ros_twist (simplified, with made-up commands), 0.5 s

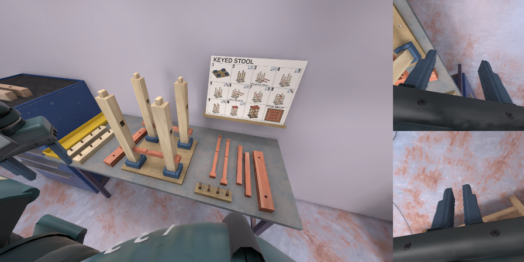R 199 -429 352, 0 -1 -100, 97 -24 0, 14. L 202 430 349, 0 -1 -100, -81 59 -1, 61. Base. Head 15 41. Camera 111 22 632, 73 20 -65, 26 -97 0

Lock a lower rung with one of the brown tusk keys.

right_twist: {linear: {x: 0.000, y: 0.000, z: 0.000}, angular: {x: 0.00, y: 0.00, z: 0.00}}
right_gripper: {position: 0.014}
left_twist: {linear: {x: 0.067, y: -0.129, z: -0.098}, angular: {x: -0.08, y: 0.15, z: 0.23}}
left_gripper: {position: 0.044}
cmd_vel: {linear: {x: 0.000, y: 0.000}, angular: {z: 0.000}}
head: {pan: 0.00, tilt: 0.00}
